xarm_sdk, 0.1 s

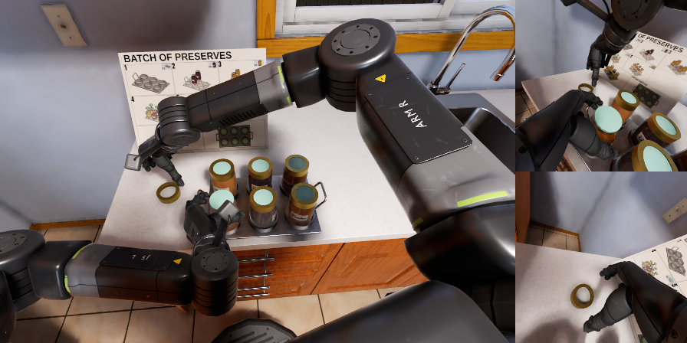R 514 63 96, 0 -1 -100, 78 62 -1, 92, tips 15 -7 125, 24 100 126, 7 101 126, -10 40 66, -21 39 60. L 376 -49 84, 56 -57 -60, -72 -70 0, 86, tips 15 4 125, 24 -97 126, 6 -97 126, -10 -40 66, -21 -39 59. Base. Head -20 50. Camera 65 -26 566, 61 -22 -76, -34 -94 0
right.set_servo_cartesian([513.7, 63.5, 95.9, -179.6, 0.1, 128.5])
right.set_gripper_position(816)
right.move_thumb(14.8, -6.6, 124.5)
right.move_index(23.6, 100.4, 125.7)
right.move_middle(6.7, 100.7, 125.8)
right.move_ring(-9.7, 40.4, 66.4)
right.move_little(-21.0, 38.7, 60.0)
left.set_servo_cartesian([375.6, -48.7, 84.2, 179.8, -53.1, -45.7])
left.set_gripper_position(763)
left.move_thumb(14.9, 3.9, 124.6)
left.move_index(23.9, -97.3, 125.7)
left.move_middle(6.3, -97.2, 125.7)
left.move_ring(-10.1, -40.2, 66.2)
left.move_little(-21.2, -39.4, 59.3)
base.move(0.0, 0.0, 0.0)
head.move(-20.0, 49.7)

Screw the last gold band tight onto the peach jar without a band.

right.set_servo_cartesian([518.3, 75.6, 57.7, -180.2, 0.2, 137.0])
right.set_gripper_position(815)
right.move_thumb(14.8, -6.5, 124.6)
right.move_index(23.5, 100.4, 125.7)
right.move_middle(6.6, 100.9, 125.8)
right.move_ring(-9.7, 40.4, 65.6)
right.move_little(-20.8, 38.6, 60.0)
left.set_servo_cartesian([375.1, -49.1, 79.3, 179.4, -61.8, -39.9])
left.set_gripper_position(765)
left.move_thumb(14.7, 3.8, 124.8)
left.move_index(23.9, -97.2, 125.8)
left.move_middle(6.2, -97.0, 125.7)
left.move_ring(-10.1, -39.9, 65.6)
left.move_little(-20.9, -39.4, 59.3)
base.move(0.0, -0.2, 0.0)
